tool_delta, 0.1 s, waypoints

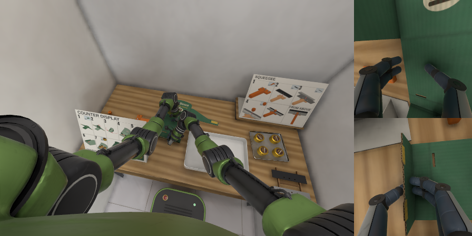R -53 903 397, -44 90 9, 28 3 96, 0, tips 0 -12 142, 12 2 141, -12 5 141. L -60 890 562, -34 92 20, 80 39 -45, 48, tips 0 33 146, 12 -32 147, -12 -32 147. Base. Head 12 58. Camera 922, 0 85 53, 100 0 0

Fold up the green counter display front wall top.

R496502505498500500501t500517492i500495498m500493498 L499503504500499500511t500511502i500500500m500500500 B500500500 E497500
